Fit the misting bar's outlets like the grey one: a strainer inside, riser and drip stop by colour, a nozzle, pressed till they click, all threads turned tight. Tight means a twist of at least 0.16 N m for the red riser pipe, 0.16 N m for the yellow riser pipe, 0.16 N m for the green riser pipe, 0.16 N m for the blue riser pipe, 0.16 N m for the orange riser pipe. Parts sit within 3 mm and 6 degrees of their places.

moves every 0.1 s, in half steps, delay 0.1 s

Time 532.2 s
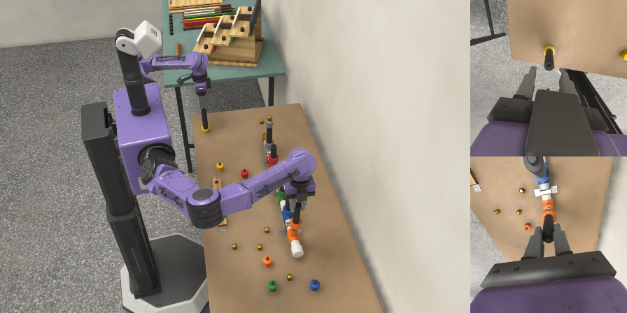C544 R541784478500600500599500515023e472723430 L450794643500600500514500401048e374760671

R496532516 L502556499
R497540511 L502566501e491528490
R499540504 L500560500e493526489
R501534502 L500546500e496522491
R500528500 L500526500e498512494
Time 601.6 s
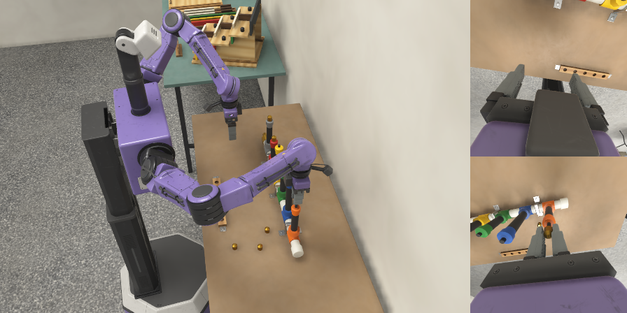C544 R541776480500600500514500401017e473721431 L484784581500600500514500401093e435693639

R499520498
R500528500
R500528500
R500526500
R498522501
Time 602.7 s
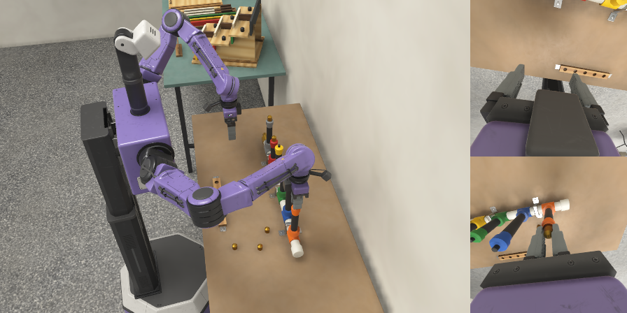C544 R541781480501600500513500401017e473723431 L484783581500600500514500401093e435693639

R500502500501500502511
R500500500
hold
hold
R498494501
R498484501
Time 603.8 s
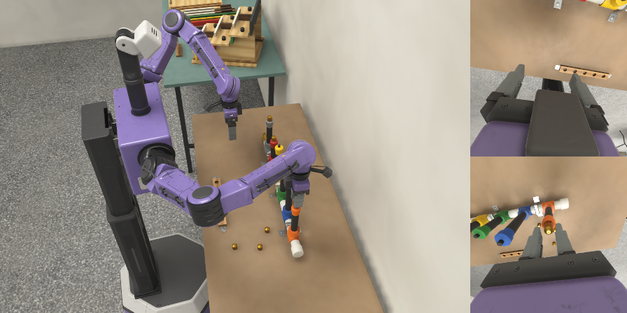C544 R541777480500600500513500401028e472722431 L484784581500600500514500401093e435693639

hold
hold
hold
R500500500500500500471
hold
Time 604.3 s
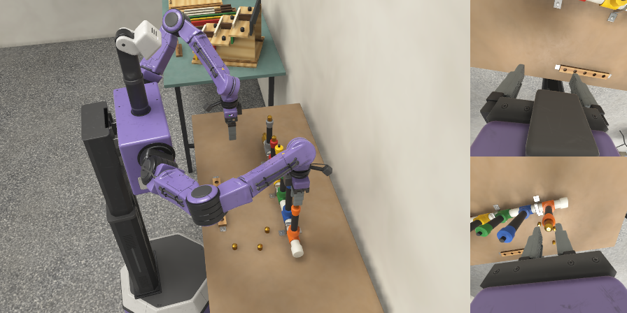C544 R540775480500600500513500401028e472721431 L484783581500600500514500401093e435693639

hold
hold
R500504500
R500512500
R500520500
R500526500
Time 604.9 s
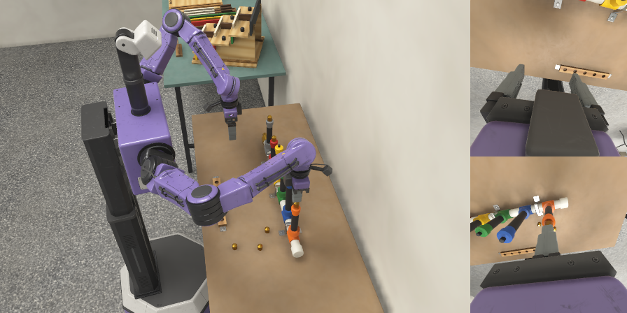C544 R541776480500600500513500401000e472721431 L484783581500600500514500401093e435693639

R500526500
R500534500
R499538498
hold
R501530498
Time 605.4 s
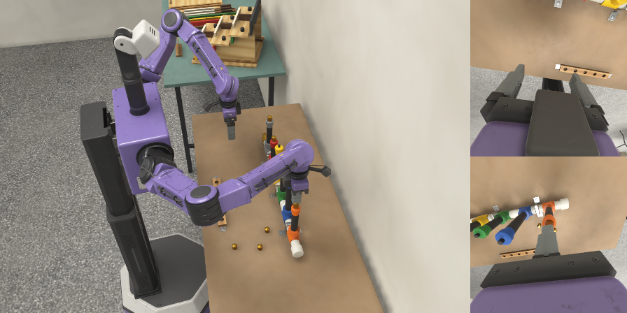C544 R540777480502600500514500401000e473722431 L483783581500600500514500401093e435693639

R501514498
R499502498
R500490500
R500486500
R500484500
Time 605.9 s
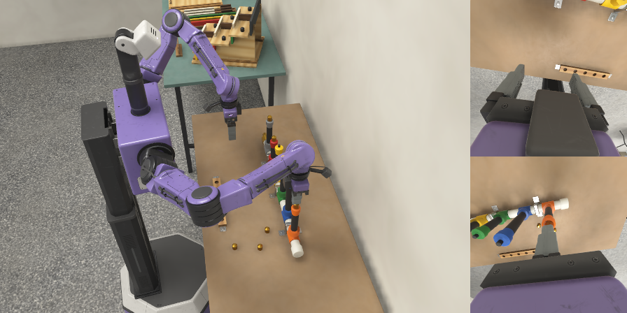C544 R540778480500600500513500401000e472722431 L484784581500600500514500401093e435693639

hold
hold
hold
hold
R489492497500502500500
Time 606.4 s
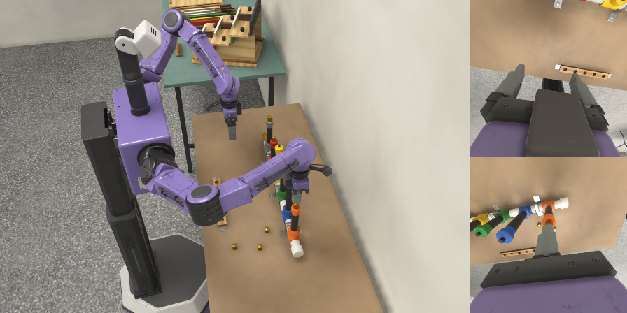C544 R540776480500600500513500401000e472721431 L484783581500600500514500401093e435693639

R471484493500508500540
R441490489500520500500
R415506483500536500500
R391530477500550500500
R382550475500562500500
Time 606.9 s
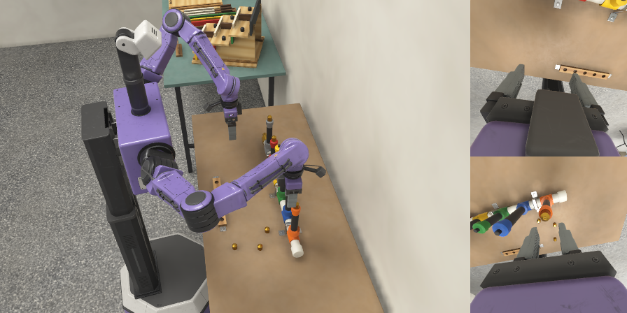C544 R533775479500600500505500400040e467724426 L484783581500600500514500401093e435693639

R387576478501570502500
R404598482501572502500e430632463
R431620489499570502500e441610478
R457634493499562502500e454576489
R478640495498544501500e468552496
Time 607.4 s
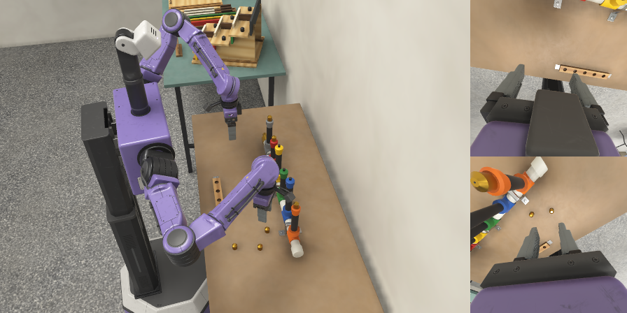C544 R513790474500600501460501408040e453749417 L484783581500600500514500401093e435693639

R489638499
R496626499500510500500
R498606501
R498578501
R498554501
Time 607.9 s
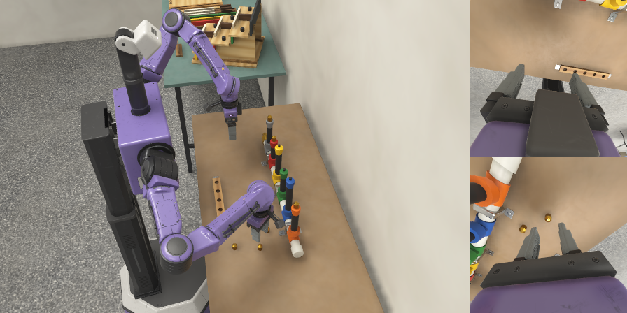C544 R510816474500600500443500418040e450755416 L484783581500600500514500401093e435692639

R500530500
hold
hold
hold
hold
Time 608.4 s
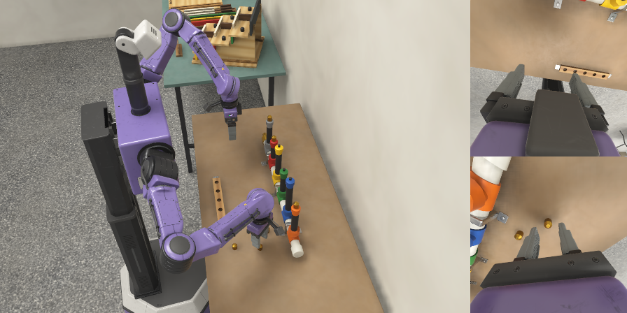C544 R510824474500600500443500418040e450755416 L484783581500600500514500401093e435692639

R501512502
R501528502
R501544502
R501552502
R500546500
R500536500e525462508
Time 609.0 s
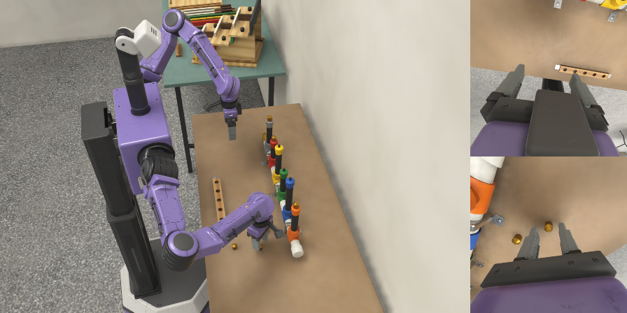C544 R510829474500600500443500418040e453751417 L484783581500600500514500401093e435692639

R500520500e514480505
Re507492502
hold
hold
hold
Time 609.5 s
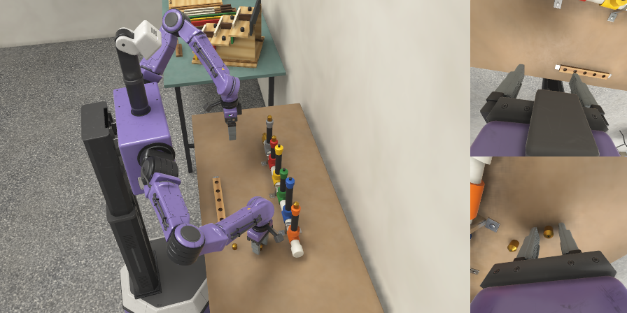C544 R510834474500600500443500418040e457746418 L484783581500600500514500401093e435693639

R500500500500500500460
hold
hold
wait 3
R500482500
R500460500e470538489
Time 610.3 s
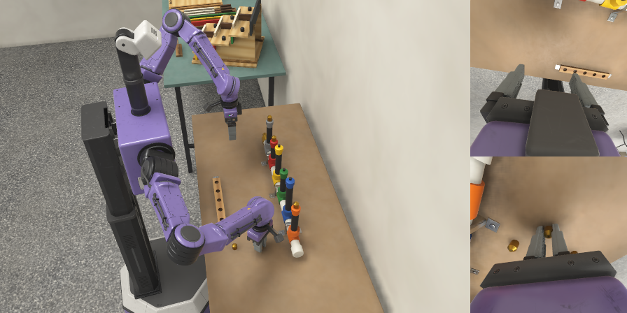C544 R510834474500600500443500418018e457746418 L484783581500600500514500401093e435693639

R501428502e460550490
R498402501
R498378501498494501500
R500364500498484501500
R503356503498474501500
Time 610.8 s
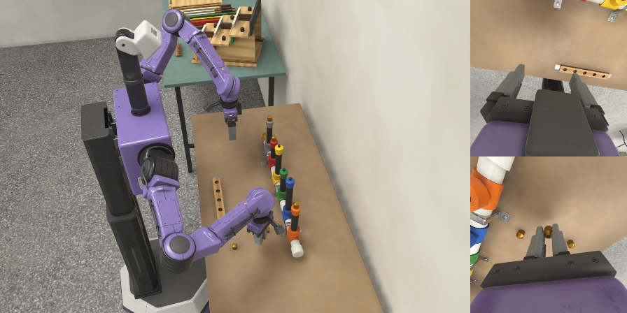C544 R510820474500600500443500418018e450755416 L484783581500600500514500401093e435693639

R509354512501466502500
R521356525501458502500
R535364540501454502500
R552376557500452500500
R566390571500452500500
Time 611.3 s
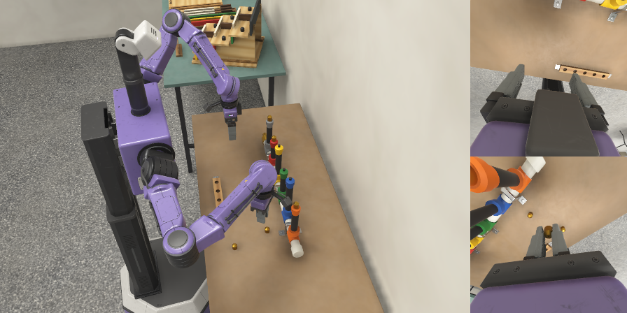C544 R513791477500600500464500407018e455746417 L484783581500600500514500401093e435693639

R576402583500452500500
R580410591502452499500
R580416593502456499500
R577422589501460498500
R567442575501466498500
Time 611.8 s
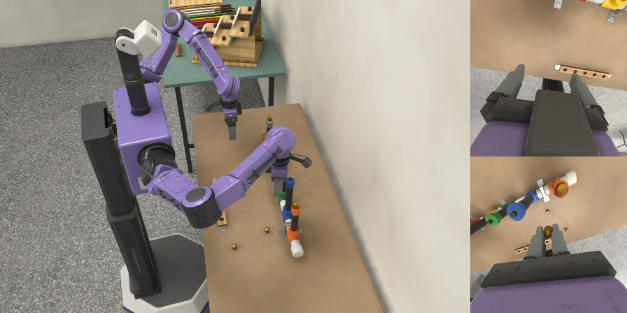C544 R527771492499600499496499400018e471719431 L484784581500600500514500401093e435693639

R555464560501474498500
R535494538502484499500
R519514518502492499500
R507522504
R502518499
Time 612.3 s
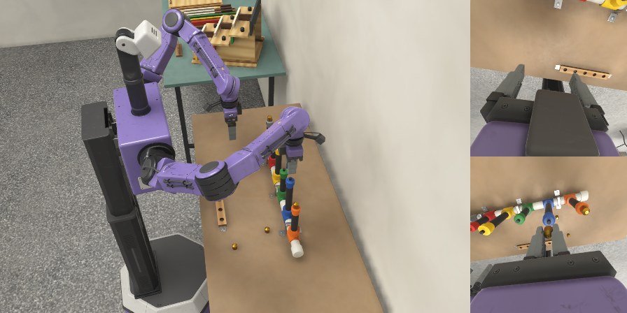C544 R537764504499600500513500401018e479711444 L484784581500600500514500401093e435693639

hold
hold
R500502500
hold
hold
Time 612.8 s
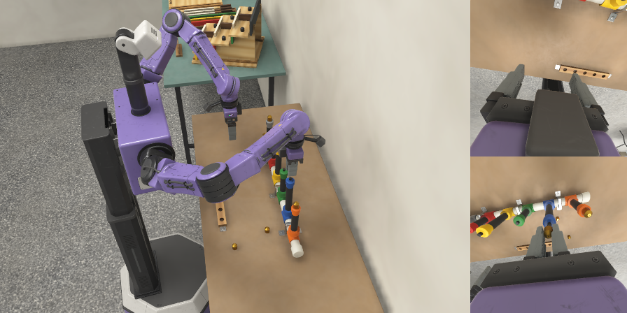C544 R538767504500600500514500401018e480712443 L484784581500600500514500401093e435693639

hold
R499510498
R498520499
R498528499
R499528498
R499524498
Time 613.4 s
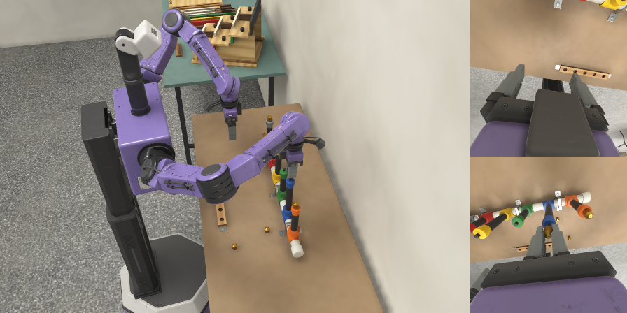C544 R538769504500600500514500401018e480713443 L484784581500600500514500401093e435693639

R499522498
R500520500
R500522500
hold
hold
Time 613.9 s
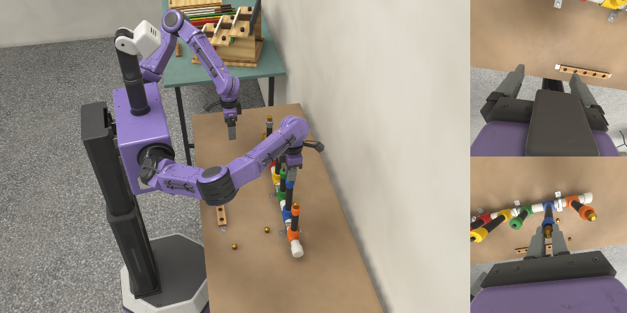C544 R537772504500600500513500401018e480715442 L484783581500600500514500401093e435693639

hold
R502508499
R502502499499500502511
R500500500
R500496500
hold
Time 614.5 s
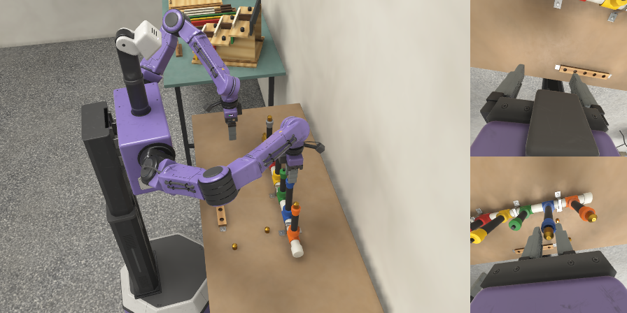C544 R538773504499600500513500401029e480715443 L484784581500600500514500401093e435693639

R498494501
R498484501
R500474500
R500466500
R498466501
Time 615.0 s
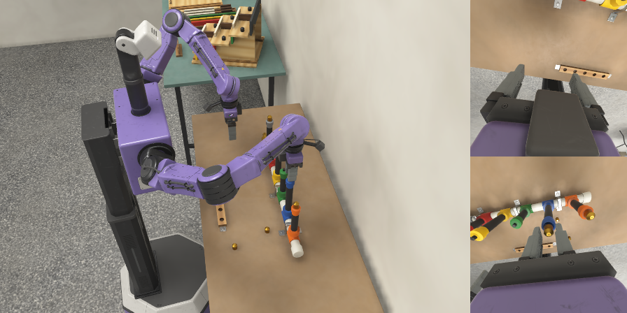C544 R538770504499600500514500401029e480714443 L484783581500600500514500401093e435693639

R498474501
hold
hold
R500500500
R500500500500500500471
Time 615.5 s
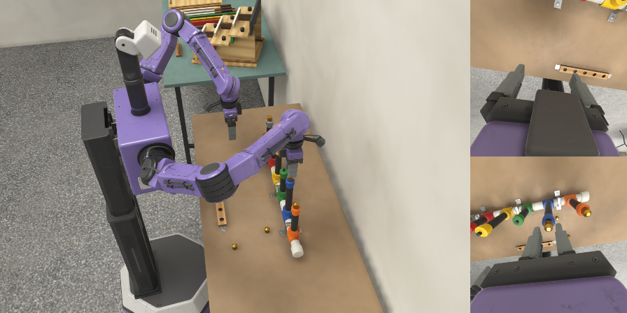C544 R537766504500600500513500401029e479712443 L484783581500600500514500401093e435693639

hold
R498500501
hold
R500502500
R500508500
R500516500
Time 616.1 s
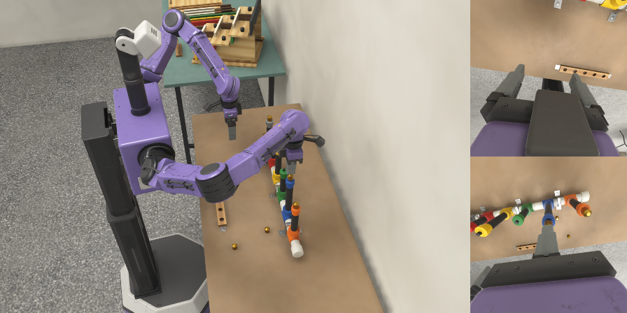C544 R537766504500600500513500401000e479712443 L484783581500600500514500401093e435693639

R500524500
R500526500
R500530500
R499536498
R501538498
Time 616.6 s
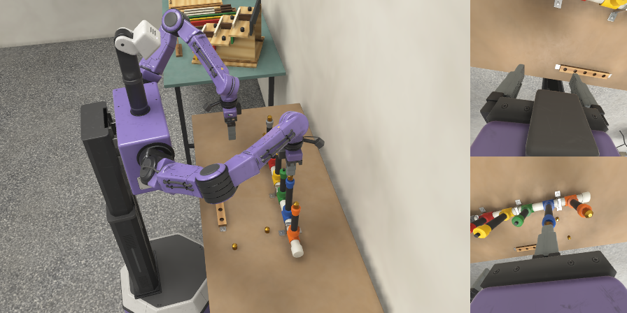C544 R537768504501600500514500401000e480713443 L484783581500600500514500401093e435693639

R503532497
R501518498
R499508498
R500496500
R500488500
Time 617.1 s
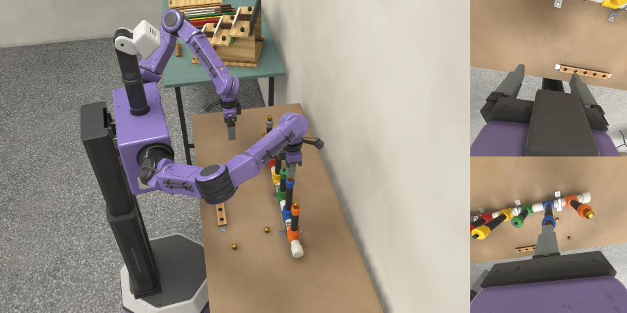C544 R537769504501600500513500401000e480713443 L484784581500600500514500401093e435693639

R500486500
hold
R498492501
hold
hold
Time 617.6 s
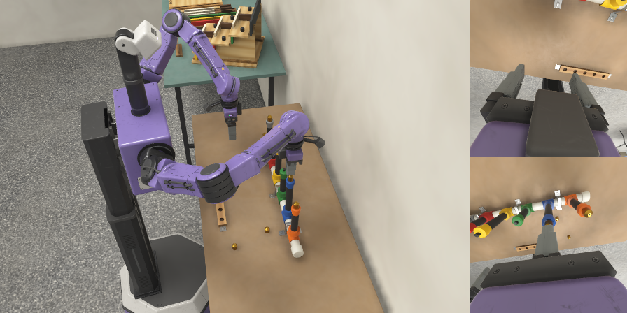C544 R537767504500600500513500401000e480712443 L484783581500600500514500401093e435693639

hold
R490490494500492500500
R478482487500482500540
R454490475500456500500
R433508464500428500500
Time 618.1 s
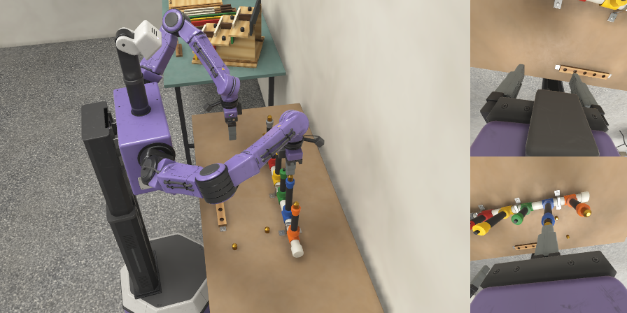C544 R536766503500600500517500401000e479712442 L484784581500600500514500401093e435693639

R420536457500400500500
R418558457500380500500
R433580464501368502500
R447596473501362502500
R467610484501362502500
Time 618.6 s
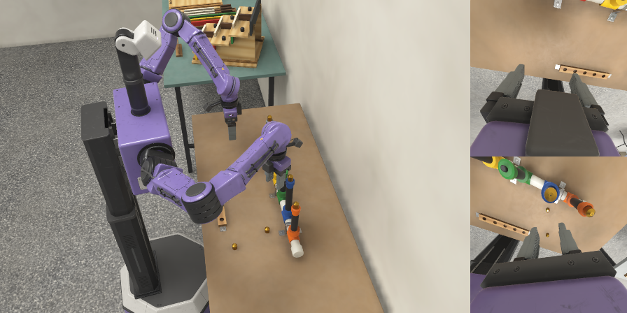C544 R522773495501600500574499433040e469719430 L484783581500600500514500401093e435693639

R479622491500366500500
R491630496500388500500
R493634498500418500500
R498634499500452500500
R498630501
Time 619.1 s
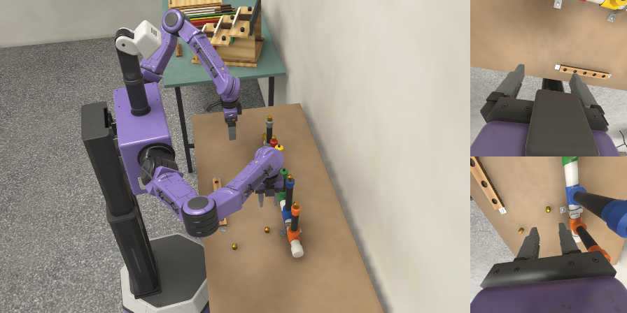C544 R518797493500600500599500511040e469727427 L484783581500600500514500401093e435693639

R500616500500492500500
R500596500
R500570500
R500548500
R498526501
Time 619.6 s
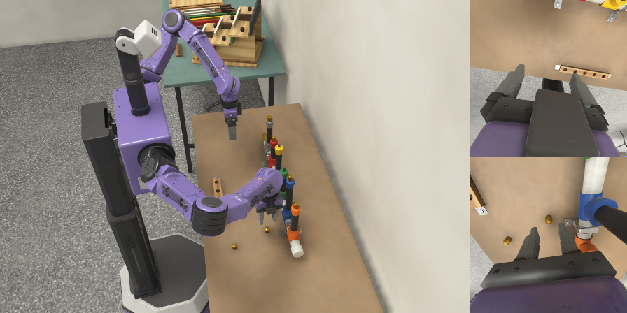C544 R518820493500600500598501522040e475731430 L484783581500600500514500401093e435693639

hold
R500504500
hold
hold
hold
R500514500
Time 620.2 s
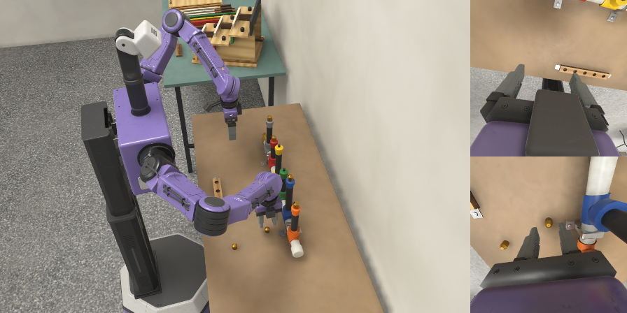C544 R517823493500600500598500521040e476732430 L484783581500600500514500401093e435693639

R500528500
R500544500
R500552500
R498548501
R498536501
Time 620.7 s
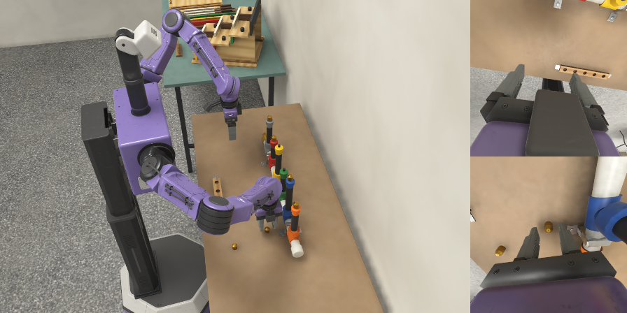C544 R518830493500600500598500521040e478733432 L484783581500600500514500401093e435693639

R500520500
hold
hold
hold
R498500501500500500460
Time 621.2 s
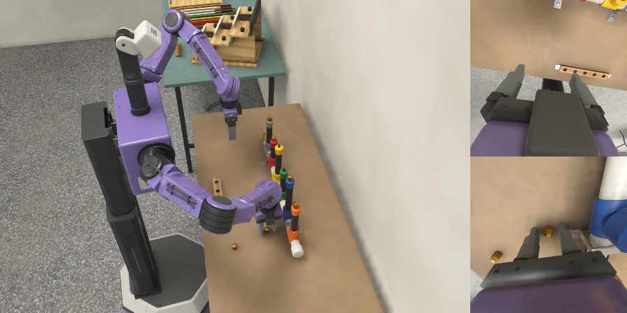C544 R518834493500600500598500521040e479734433 L484783581500600500514500401093e435693639

hold
hold
R500500500
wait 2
R500484500
R500464500
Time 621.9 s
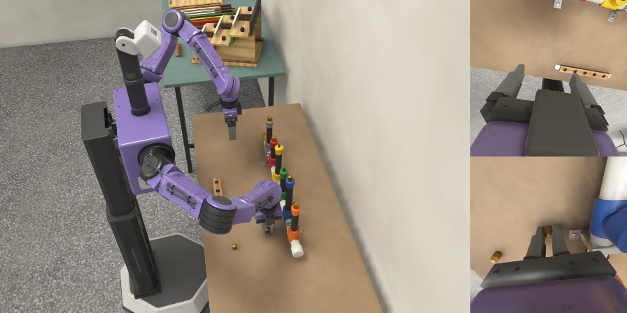C544 R517834493500600500598500521018e479734433 L484783581500600500514500401093e435693639

R501434502
R501412502e469486475
R501388502
R500374500
R500364500
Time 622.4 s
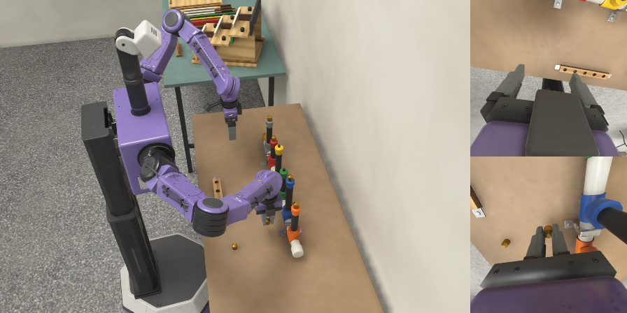C544 R518818493500600500598500521018e475732429 L484783581500600500514500401093e435693639

R498360501
R498360501
R499360502
R504362509500506500500
R509368520500520500500
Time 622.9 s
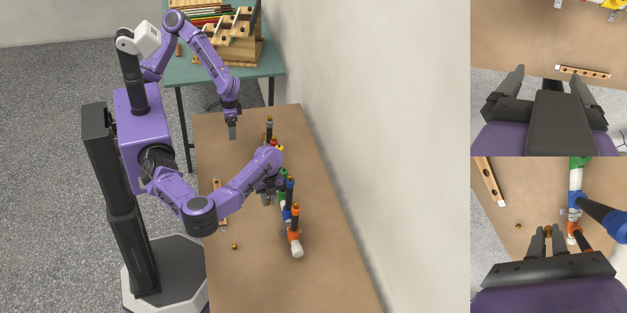C544 R518791493500600500598500521018e468727426 L484784581500600500514500401093e435693639

R522396544500556500500
R532430566498592501500
R538464581499620502500
R541484586500634500500
R541494586502638499500
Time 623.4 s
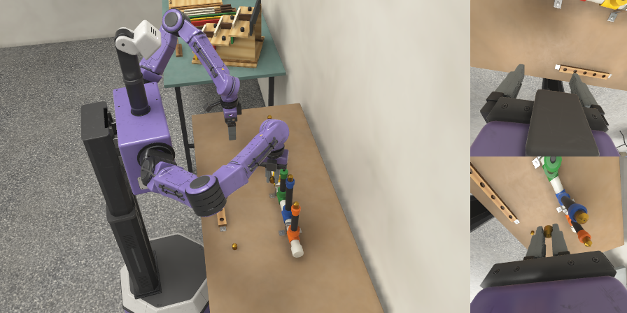C544 R523774504499600499596500471018e473715435 L484783581500600500514500401093e435693639

R541498584501640498500
R542498588501638498500
R542502588501630498500
R537512579499598498500
R531524562499562498500
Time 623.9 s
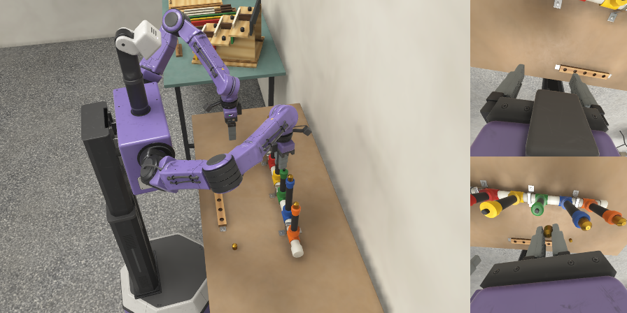C544 R531773521499600500533500406018e484710450 L484783581500600500514500401093e435693639

R520530538501530498500
R508530516
R503524503502504499500
R500518500
hold
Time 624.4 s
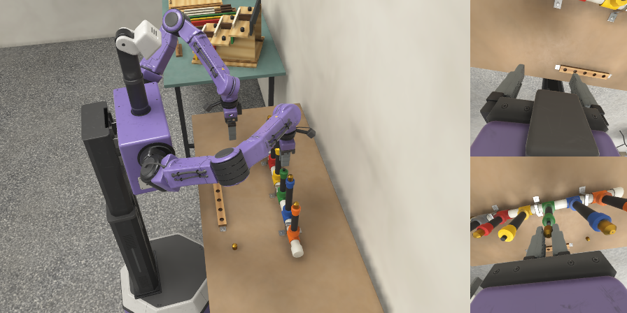C544 R534778527500600500514500401018e489712458 L484783581500600500514500401093e435693639

hold
hold
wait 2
R499510498
R499520498
R499528498
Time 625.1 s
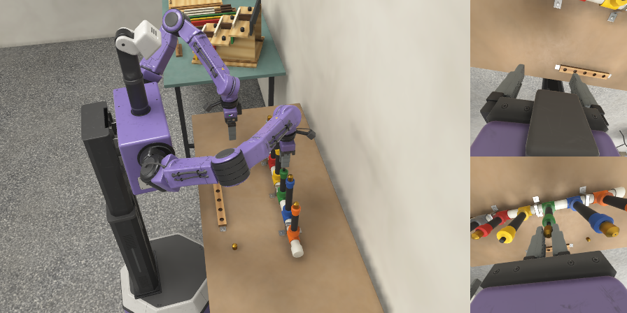C544 R534779527500600500514500401018e489712458 L484783581500600500514500401093e435693639

R499528498
R500526500
R500522500
R500520500
R500520500
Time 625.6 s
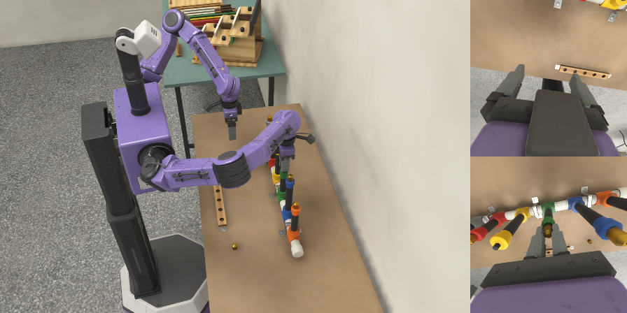C544 R534784527500600500514500401018e490714457 L484783581500600500514500401093e435693639

hold
hold
hold
R500508500
R500502500499500502511
hold
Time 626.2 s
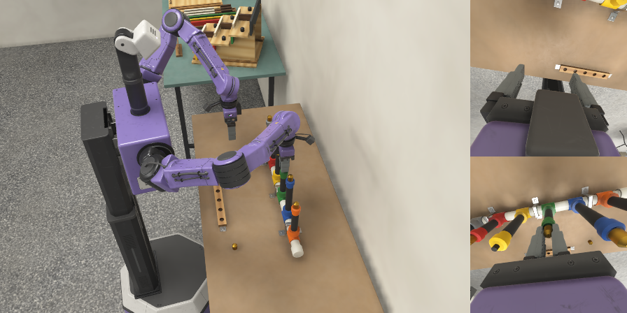C544 R534785527500600500513500401023e490715457 L484783581500600500514500401093e435693639

R502494499500500500500
R500480500
R498468501
R498462501
R500464500
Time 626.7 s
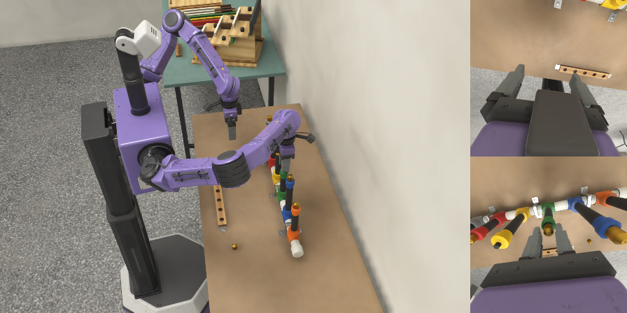C544 R534783527500600500514500401029e490714457 L484783581500600500514500401093e435693639

R500476500
hold
hold
hold
R500500500500500500471
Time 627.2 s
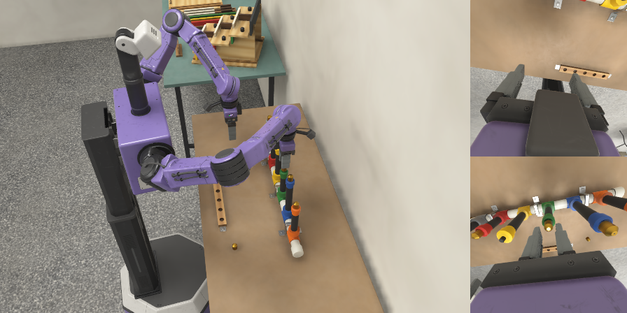C544 R534779527500600500514500401029e489712457 L484783581500600500514500401093e435693639

hold
hold
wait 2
R500508500
R500516500
R500524500
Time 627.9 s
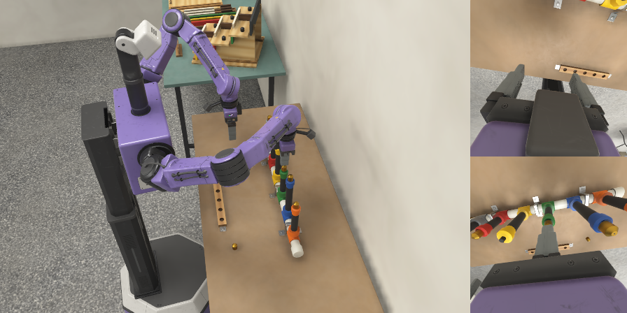C544 R534779527500600500514500401000e489712458 L484783581500600500514500401093e435693639

R500526500
R500528500
R499536498
hold
hold
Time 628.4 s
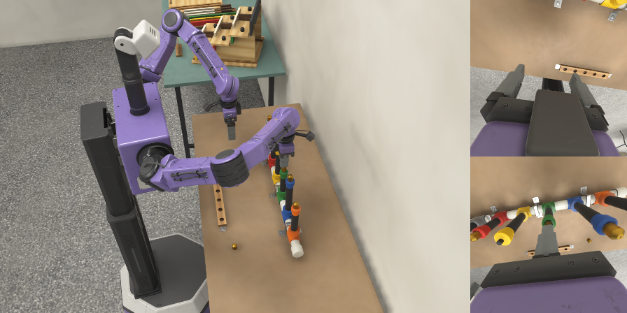C544 R534782527501600500514500401000e489713457 L483783581500600500514500401093e435693639

R500518500
R500506500
R500496500
R500486500
R500484500
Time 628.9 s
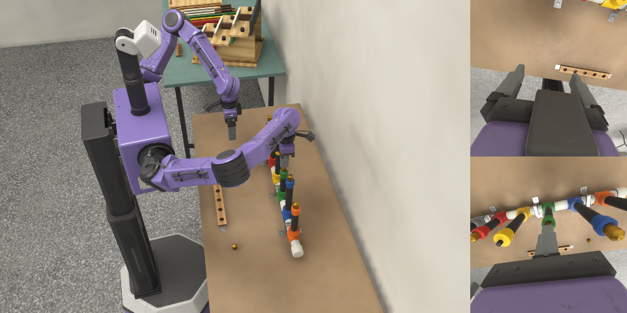C544 R534782527500600500513500401000e489713457 L484784581500600500514500401093e435693639

hold
hold
hold
hold
R500488500
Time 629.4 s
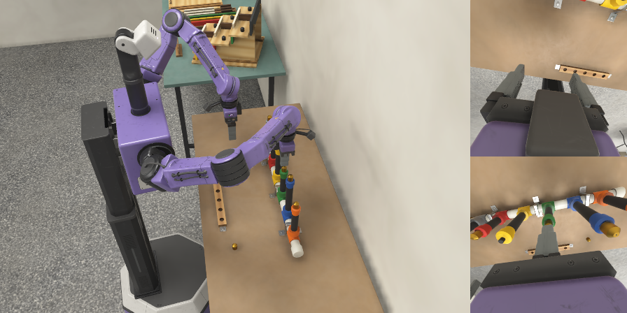C544 R534780527500600500514500401000e489712458 L484783581500600500514500401093e435693639

R500472500
R498452501
R498438501
R500432500
R500432500
